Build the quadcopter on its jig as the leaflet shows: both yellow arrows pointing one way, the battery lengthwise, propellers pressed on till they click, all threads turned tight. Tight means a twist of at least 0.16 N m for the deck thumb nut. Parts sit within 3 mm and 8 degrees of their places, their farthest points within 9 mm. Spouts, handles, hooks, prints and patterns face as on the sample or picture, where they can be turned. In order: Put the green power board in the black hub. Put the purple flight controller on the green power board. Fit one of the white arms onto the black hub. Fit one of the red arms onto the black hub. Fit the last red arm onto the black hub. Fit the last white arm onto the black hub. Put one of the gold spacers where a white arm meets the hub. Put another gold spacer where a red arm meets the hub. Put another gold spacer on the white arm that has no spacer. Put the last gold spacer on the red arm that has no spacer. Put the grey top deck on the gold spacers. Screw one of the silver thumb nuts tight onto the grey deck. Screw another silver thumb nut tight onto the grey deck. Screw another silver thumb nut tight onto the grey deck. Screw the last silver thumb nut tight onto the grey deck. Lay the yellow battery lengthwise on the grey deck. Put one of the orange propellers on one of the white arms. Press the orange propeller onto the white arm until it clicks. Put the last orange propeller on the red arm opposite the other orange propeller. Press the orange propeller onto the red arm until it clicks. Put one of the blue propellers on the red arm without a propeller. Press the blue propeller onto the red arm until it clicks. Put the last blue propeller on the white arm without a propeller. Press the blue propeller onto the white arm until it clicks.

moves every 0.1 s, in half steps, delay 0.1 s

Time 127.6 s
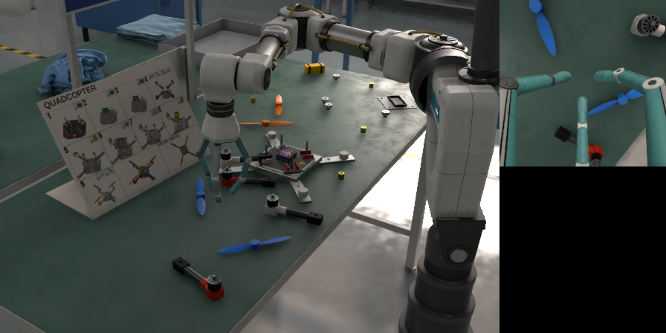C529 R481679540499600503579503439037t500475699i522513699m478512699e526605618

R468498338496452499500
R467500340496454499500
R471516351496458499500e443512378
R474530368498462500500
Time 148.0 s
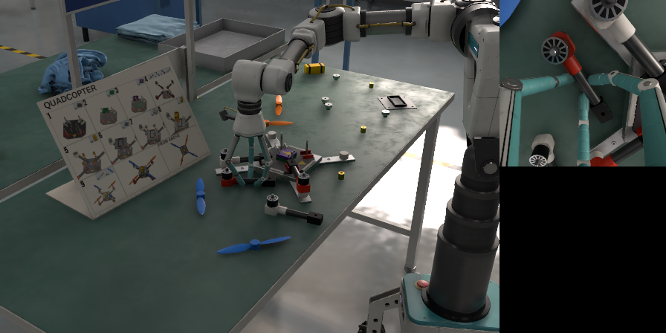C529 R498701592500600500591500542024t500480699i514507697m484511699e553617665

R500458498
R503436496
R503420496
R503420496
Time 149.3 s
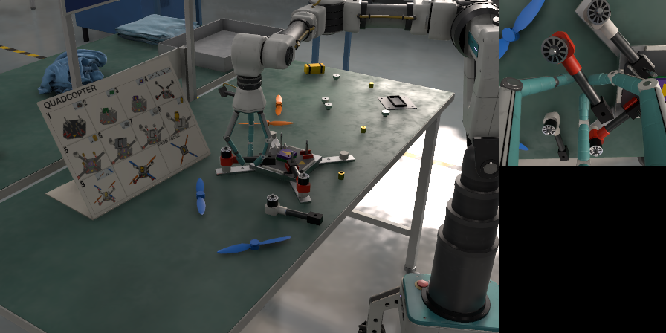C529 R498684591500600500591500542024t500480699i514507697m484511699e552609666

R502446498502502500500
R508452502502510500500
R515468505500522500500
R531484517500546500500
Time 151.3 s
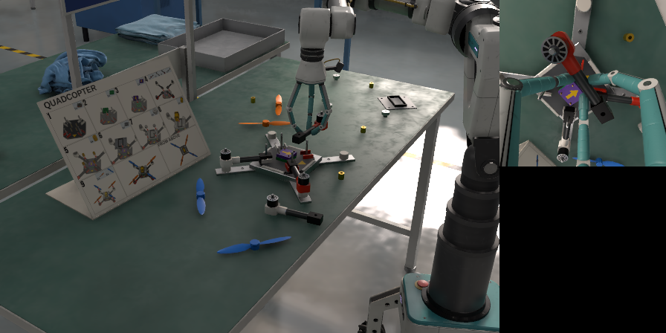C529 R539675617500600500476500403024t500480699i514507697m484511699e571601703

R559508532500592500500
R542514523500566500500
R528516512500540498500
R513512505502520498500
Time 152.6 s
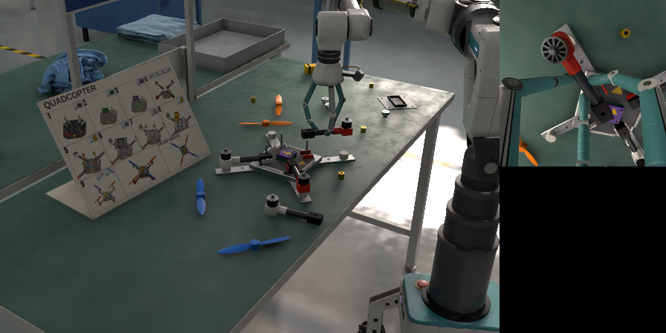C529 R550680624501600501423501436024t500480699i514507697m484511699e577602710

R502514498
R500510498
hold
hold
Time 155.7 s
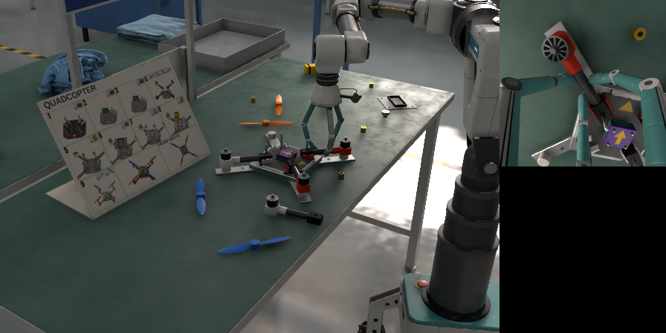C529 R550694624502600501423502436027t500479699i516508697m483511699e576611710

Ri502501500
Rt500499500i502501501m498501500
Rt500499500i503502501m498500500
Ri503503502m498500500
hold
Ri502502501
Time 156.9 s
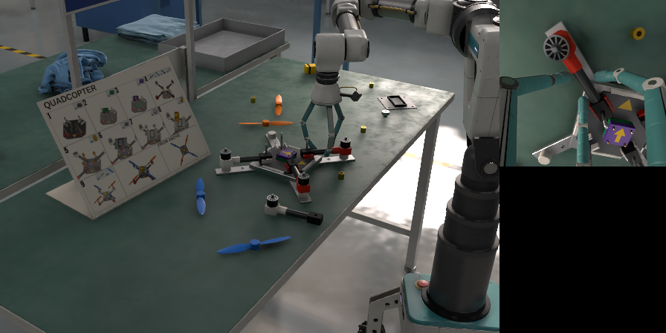C529 R549693624502600501423502436037t500475699i522512699m479513699e576610710

R496412479500506500500e491448486
R487418454500510500500e473448464
R473442415502520500500e445460432
R459468379502528500500e424478401
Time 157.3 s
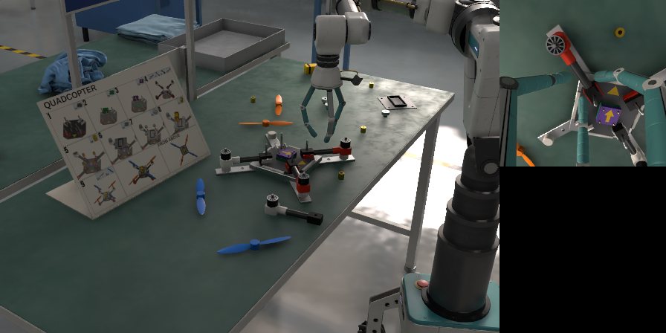C529 R548680620501600500421501439037t500475699i522512699m479513699e574603708

R452486353500536500500e415490374
R447494342500538502500
R447496338500540502500
R447498338499540504500
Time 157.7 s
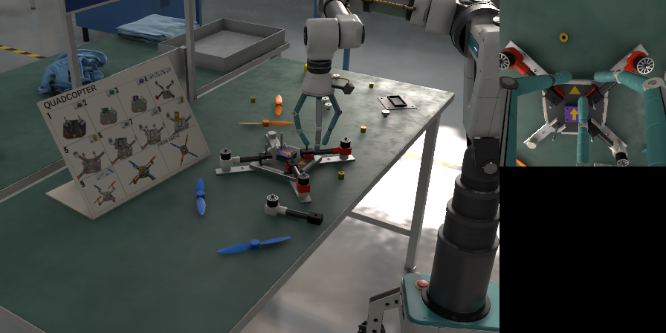C529 R540677597502600501410502455037t500475699i522512699m479513699e561600688

R448502336499540504500
R447508340497540504500e463506350
R451528351498536502500
R457546371498532502500
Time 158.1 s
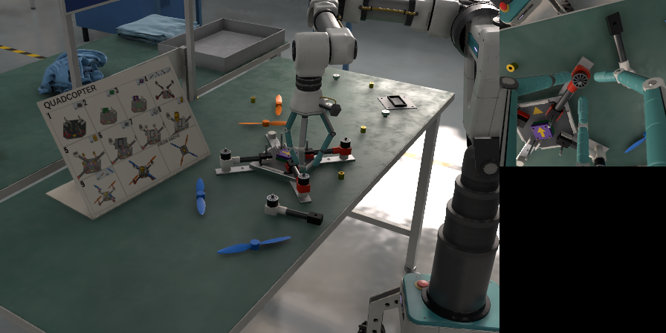C529 R531678570501600501403501477037t500475699i522512699m479513699e552600662

R470548406500522502500
R483536443499514504500
R493518476
hold
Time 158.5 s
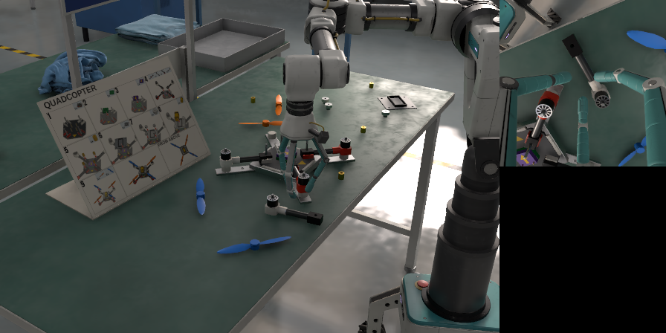C529 R526685555501600501401501490037t500475699i522512699m479513699e550604643

hold
R502500498
hold
hold
R502504498t500499500m499500500
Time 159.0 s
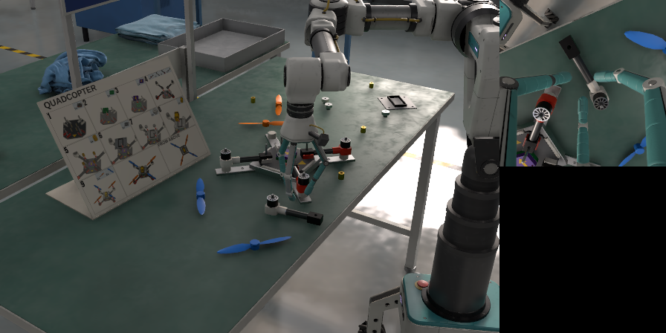C529 R526686555500600500400500490037t500475699i522512699m479513699e550605643

R500512498
R500530498
R500546498
R502556498
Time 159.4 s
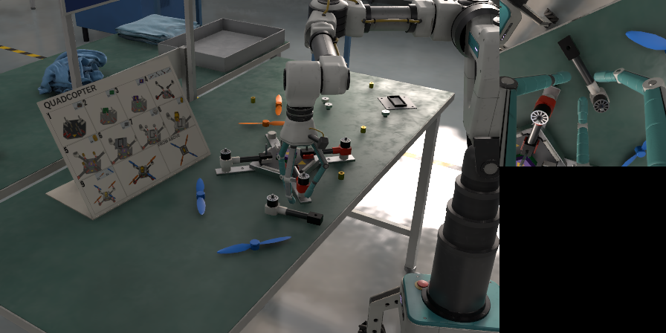C529 R525689555500600500400500490038t500474699i522512699m478513700e550606643

R502558498
R502548498e500524498
R502538498e500518498
R502524498500502500500e500510498
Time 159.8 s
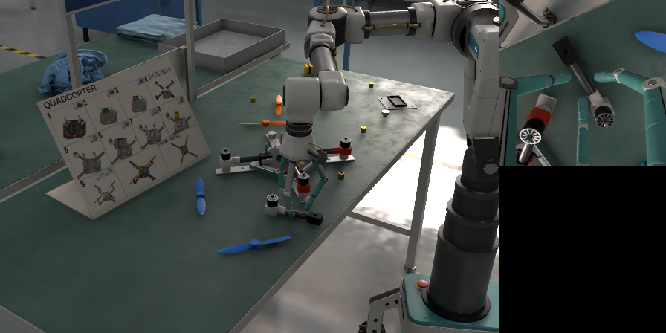C529 R526698555500600500400500490038t500474699i522512699m478513700e550612642

hold
hold
R500500498500500500500
hold
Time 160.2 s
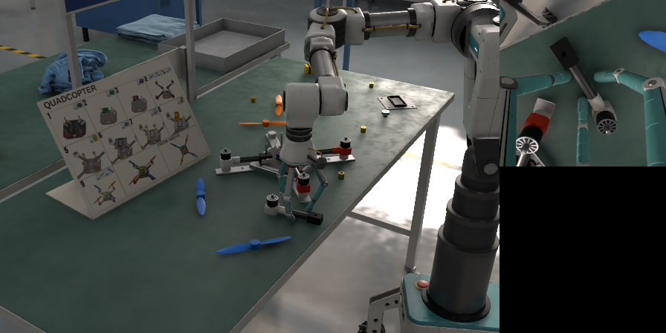C529 R526700555500600500400500491038t500474699i522512699m478513700e550613642

hold
hold
Rt500506500i495497501m505497500
R502498498i490494497
Ri490494497
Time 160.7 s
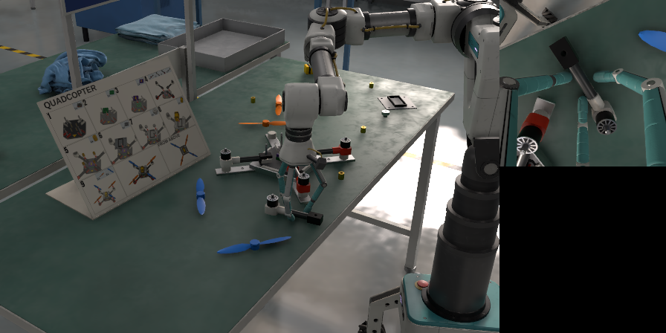C529 R525701555500600500400500491032t500478699i519511700m480512700e550613642

Ri490495497
Ri490495497
Rt500501501m502500500
Rt500502501m504500500
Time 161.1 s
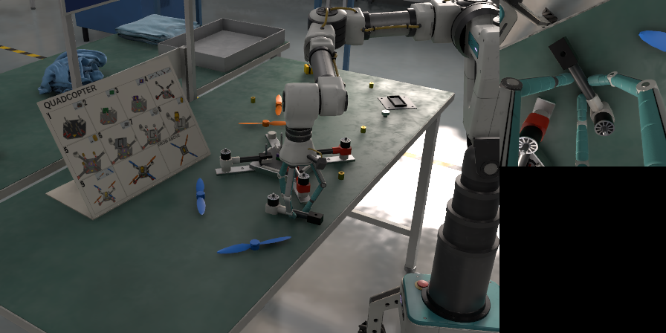C529 R526701555500600500400500491025t500479699i512507698m481509700e550613642

Rm506501499
Rt500503500m507502499
Rt500503498i492495496m507502498
hold
hold
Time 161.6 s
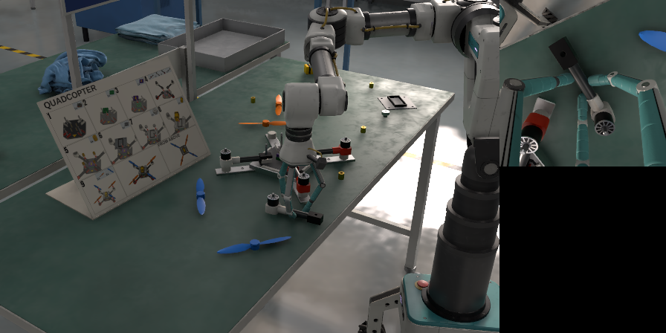C529 R526700555500600500400500491023t500480700i513508698m483510700e550613642

hold
hold
R502492498
R502482498
R502458498
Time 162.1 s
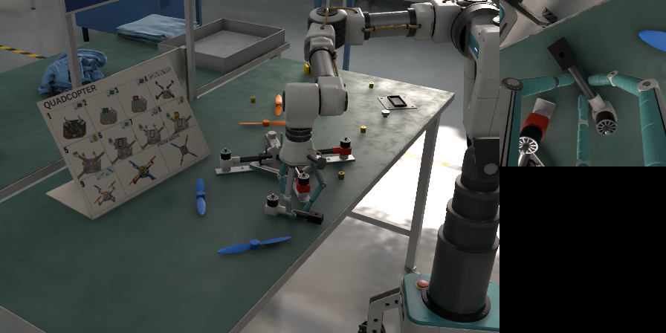C529 R526700555500600500400500491023t500480699i513507697m484511699e550613642

R500436498
R500422498
R502422498
R502440498
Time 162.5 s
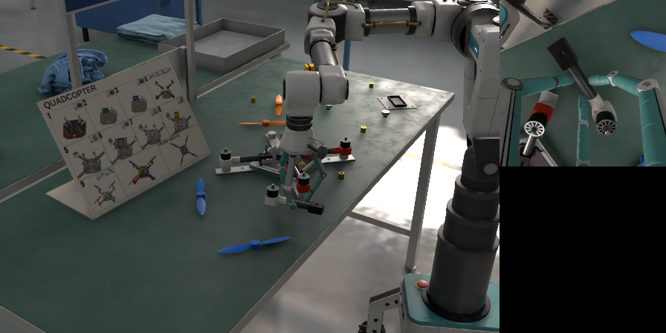C529 R525692555500600500400500491023t500480699i513507697m484511699e550609643

R502464498
R500482498
hold
R502496498
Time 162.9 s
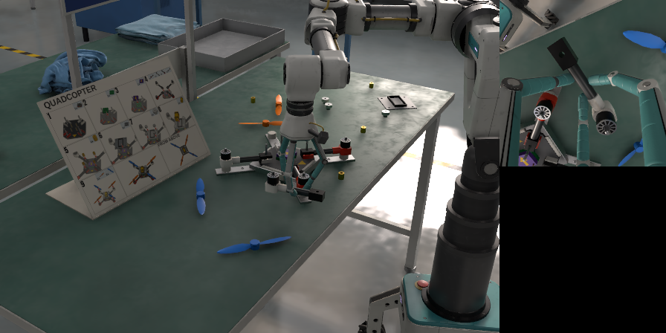C529 R525685555500600500400500491023t500480699i513507697m484511699e550605643

hold
hold
R502488498
R502476498
R502458498e502474500
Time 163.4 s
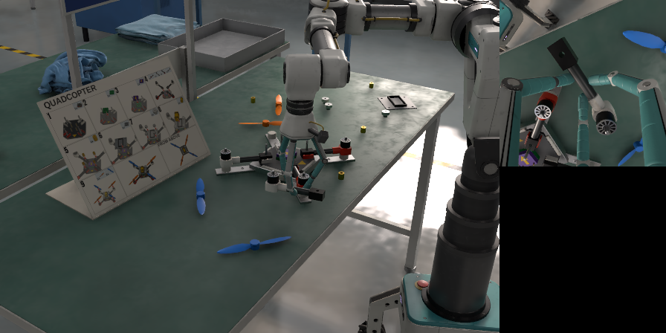C529 R526684555500600500400500491023t500480699i513507697m484511699e550605643

R502448500
R499454516500506500500
R498470538500512500500
R495488583500526500500
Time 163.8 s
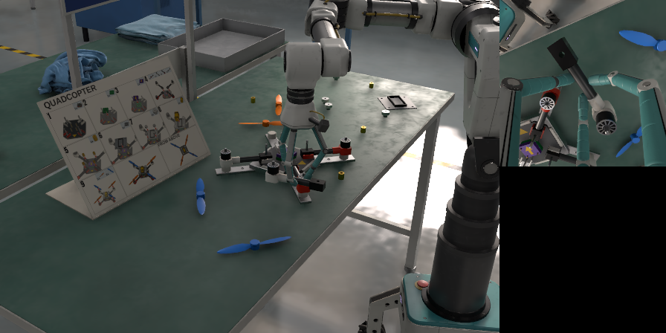C529 R526677555500600500400500491023t500480699i513507697m484511699e550600644

R492494621500538500500
R491498653500548500500e522494641
R490498667500552500500e534492652
R491498674500554498500e544496652
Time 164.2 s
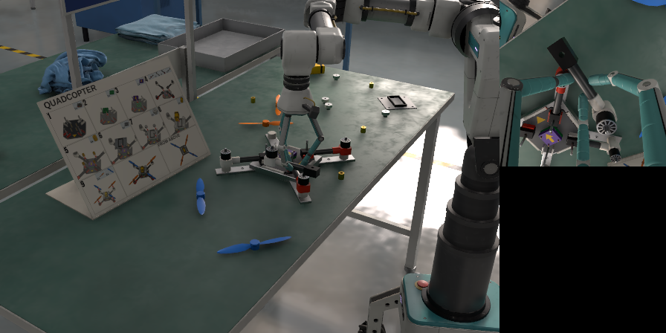C529 R524676572500600500400500510023t500480699i513507697m484511699e552599660

R491498674500554498500e554498646
R489498671502556498500e561502639
R489498671502556500500e569500631
R489498671502554500500e575500622
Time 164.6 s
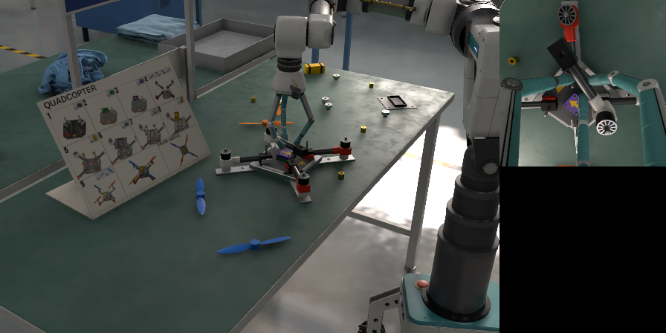C529 R522676602500600499408501540023t500480699i513507697m484511699e560599686

R490498669502554498500
R492502660502550498500
R491506643502546498500
R495514603502534500500
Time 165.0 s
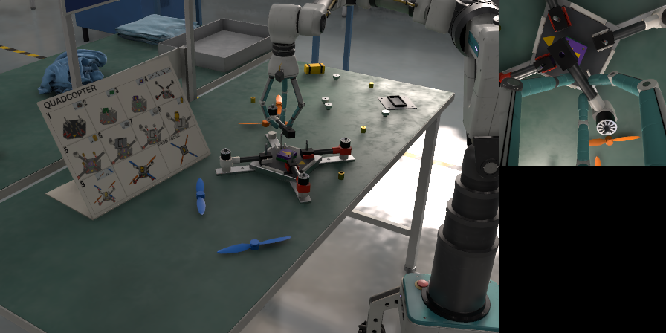C529 R520676630500600499425501566023t500480699i513507697m484511699e573599705

R497516565502522500500
R501514527
hold
hold
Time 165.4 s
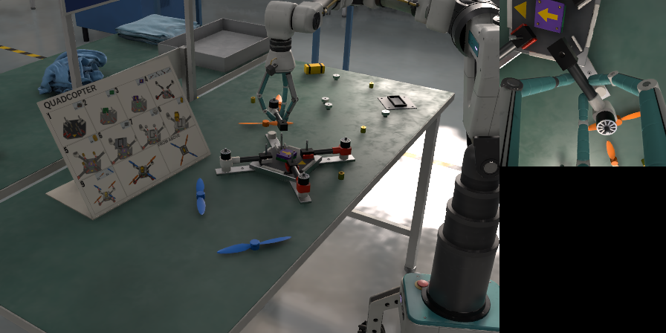C529 R519679644500600500437501577023t500480699i513507697m484511699e579601713

hold
hold
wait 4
R499498496500500498500
R499500496501500496500
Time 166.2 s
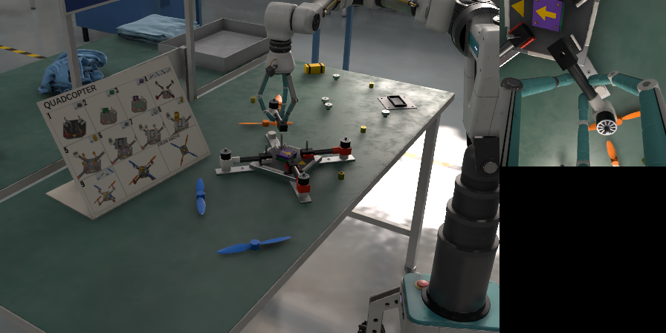C529 R519679644500600500437500577023t500480699i513507697m484511699e579601713

R499506496503500495500
R498512498503500495500
R500516498
R500516498
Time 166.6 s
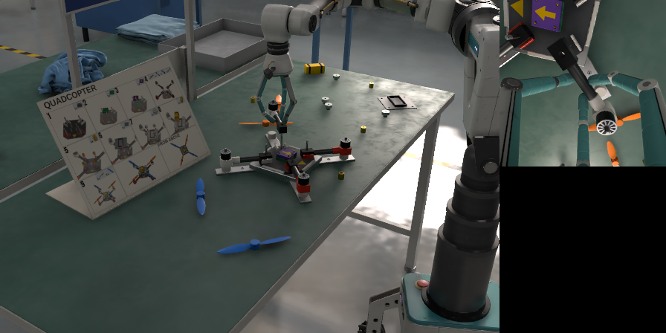C529 R518680644503600501437501577023t500480699i513507697m484511699e578602711

R502512498
R502506498
hold
hold
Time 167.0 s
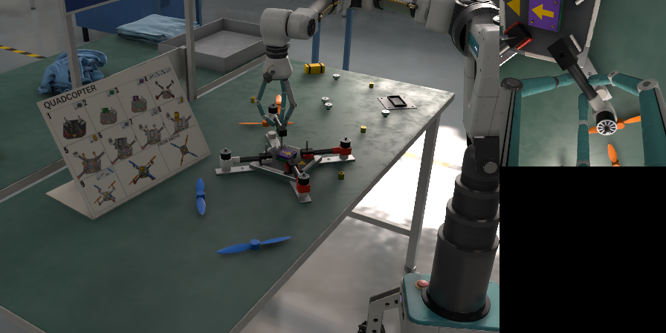C529 R518683644504600501437501577023t500480699i513507697m484511699e577603711

hold
R500500498
R501504496
R501514496
R503522496e496506497
R502530498
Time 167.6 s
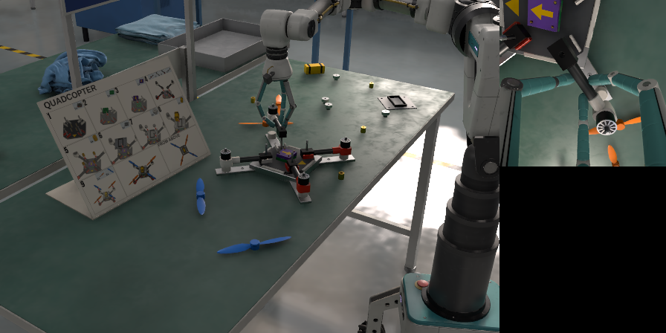C529 R518684644504600501437501577023t500480699i513507697m484511699e577603711

R500532498
R502536498
R502534498
R502530498
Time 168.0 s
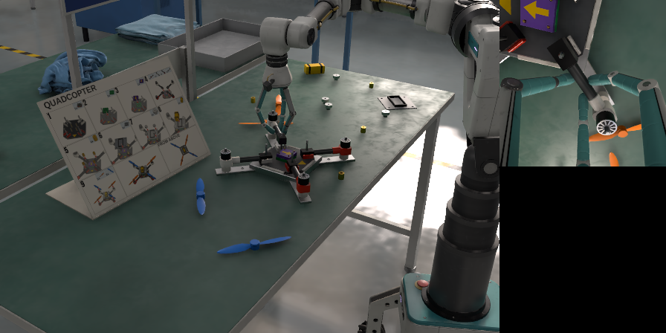C529 R518690644504600501437501577023t500480699i513507697m484511699e577605711

R500524498
R500514498
R500506498
hold
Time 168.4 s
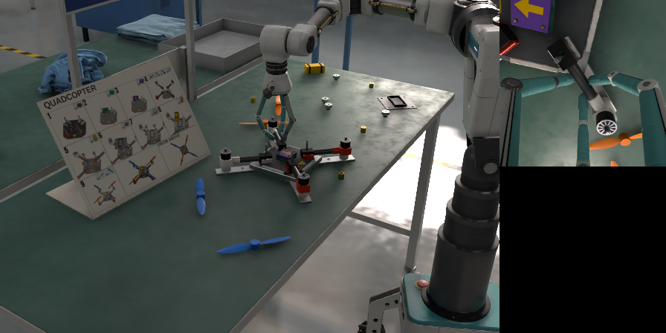C529 R518694644504600501437501577023t500480699i513507697m484511699e577608710

R502500498
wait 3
Rt500500501i493496497m499500500
Rt500500501i498499499m499500500
Rt500500499i501500500
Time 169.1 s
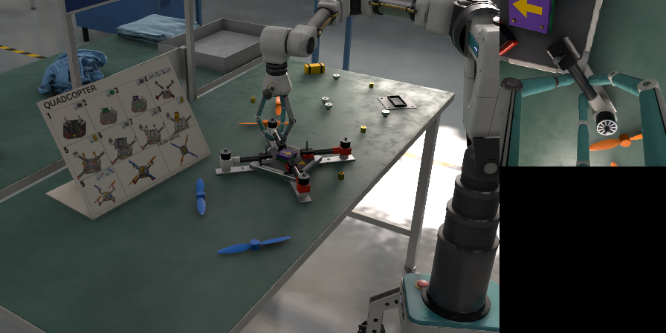C529 R518695644504600501437501577024t500480699i513507697m483510699e577608710

Rt500499499i501501500m500502500
Rt500498499i502501500m499502500
Rt500497500i502501500m498502500
Rt500497500i502501500m497502500
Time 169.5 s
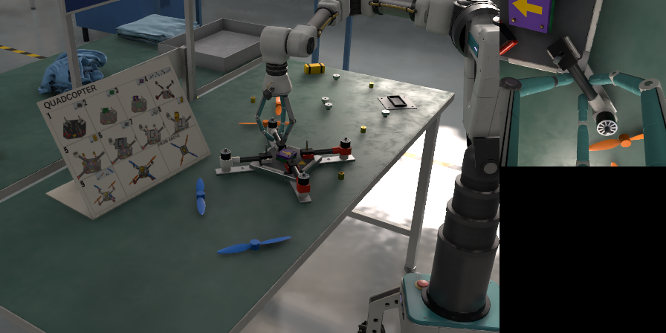C529 R518695644504600501437501577027t500479699i515508697m482511699e577608710

Ri502501501
Ri503502501m498501500
Rt500499500i504503502
hold
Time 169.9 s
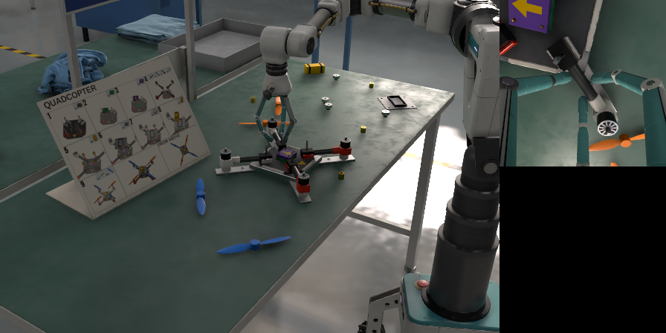C529 R518695644504600501437501577034t500476699i519510698m479513699e577608710

hold
R503490496i501501500
R503476496
R502448498i501500500
R500422502
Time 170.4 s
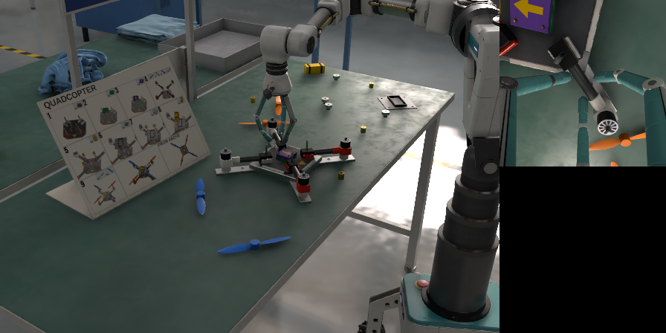C529 R518694644504600501437501577037t500475699i521513699m479513699e577608711

R496412520e514456511
R491418545
R482442588500502500500
R477466624
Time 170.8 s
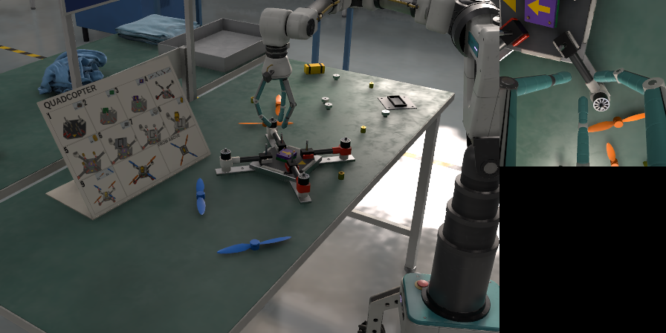C529 R517681647503600501437501577037t500475699i522512699m479513699e579601712

R471486651500504502500
R469494663
R468496667500504502500e551506539
R466498667502504502500e545506532
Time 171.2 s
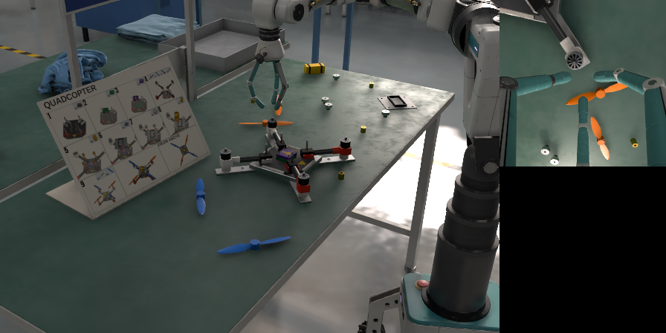C529 R513677670503600500438501578037t500475699i522512699m479513699e587601720

R466496667501504504500e532502523
R466498667e522504515
R466498669501502504500
R466506665502502502500
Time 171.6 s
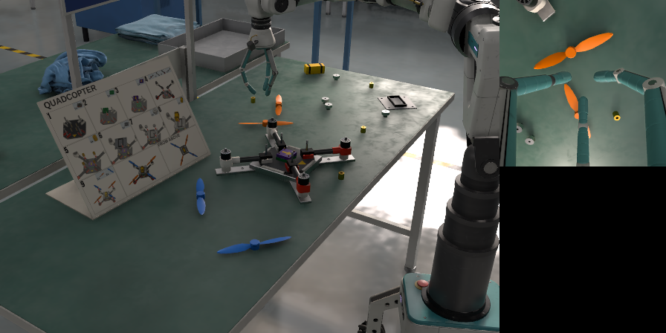C529 R506677698502600500440501580037t500475699i522512699m479513699e594602724

R471526653502504502500
R475544634
R483546594502502502500
R490536557
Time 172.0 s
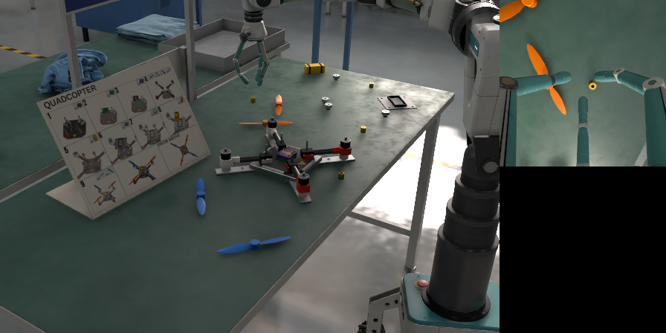C529 R501681724501600499441501581037t500475699i522512699m479513699e593604724

R497518524
hold
hold
hold
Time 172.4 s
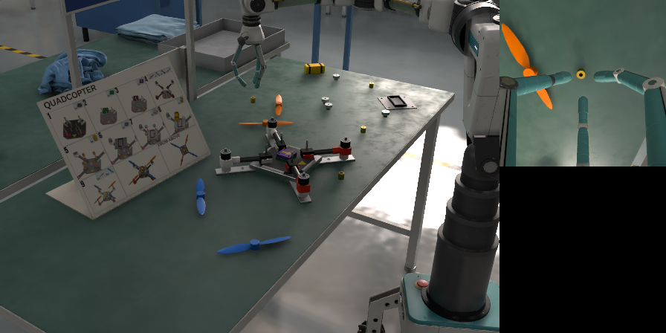C529 R499686732500600500441500581037t500475699i522512699m479513699e592607723

R505502497t500502500i498499500m502498500
R509510496t500501500
R509528496t500506499i492496498m508495498e502510500
R507546497t500499500i500501500m500500501e498516498
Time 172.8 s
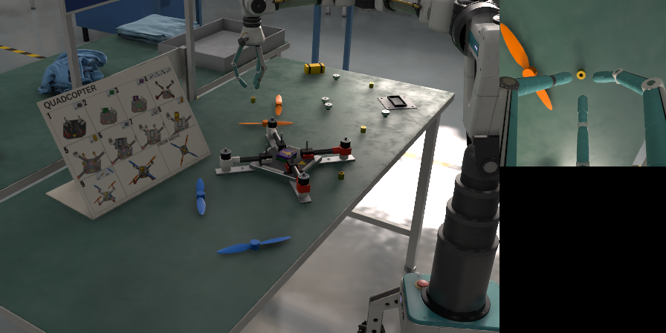C529 R500687731500600500441500581033t500476699i520511699m481511699e592607723

R503556496t500503499i496498499m504498499e493520494
R501556496t500500501i502501502m498501501
R503546496t500502500i497498500m503498499
R502532498t500499501i502501501m497501501
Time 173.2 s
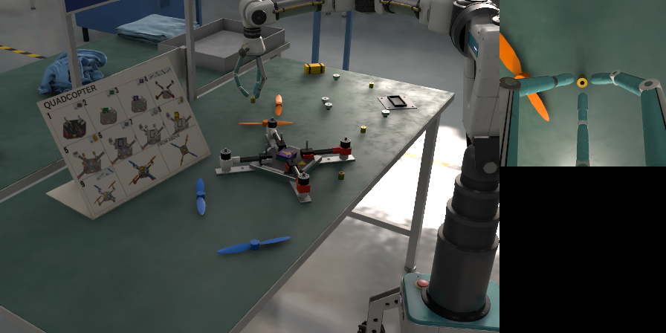C529 R500697731500600500441500581027t500479699i517510699m483510699e592610723

R502520498
hold
hold
R503498496
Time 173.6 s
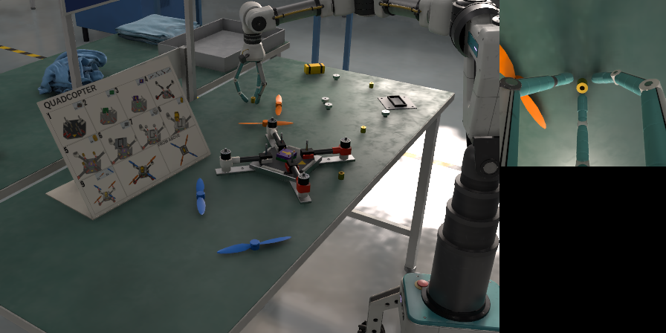C529 R500701731500600500441500581030t500478699i518511699m481510700e591612723

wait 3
Rt500503500i498498500m503499500
Rt500505500i496497500m505498500
Rt500505500m505498500
Rt500505500i496498500m505497500
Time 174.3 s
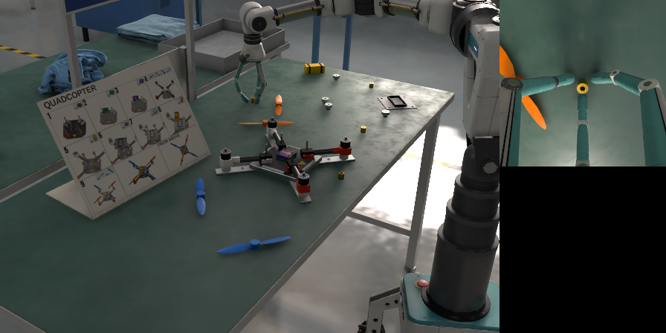C529 R500701731500600500441500581025t500481699i516509699m484509700e591612723

Rt500505500i496498500m504497500
Rt500505500i496498500m504497500
Rt500505500i496498500m505497500
Rt500501499i498499499m502499499
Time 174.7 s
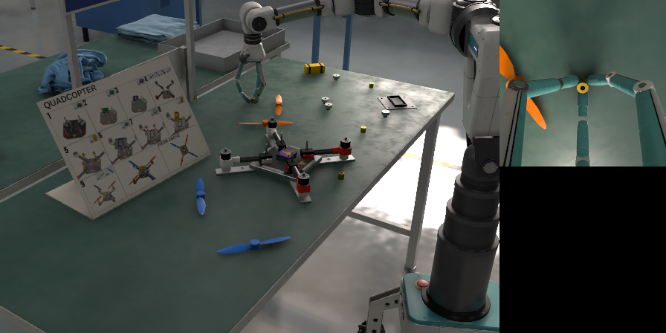C529 R500701731500600500441500581014t500487700i512507700m489507700e591612723

Rt500505498i493496497m507496497
Rt500508497i489493496m511493495
Ri490494496
Rt500508497
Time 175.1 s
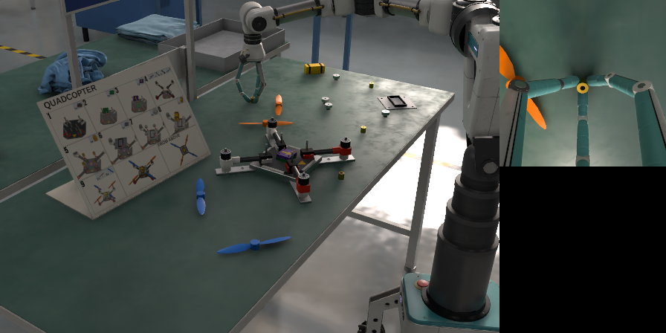C529 R500701731500600500441500581011t500488699i510506699m490506699e591612723

hold
hold
R500488498
R500476498
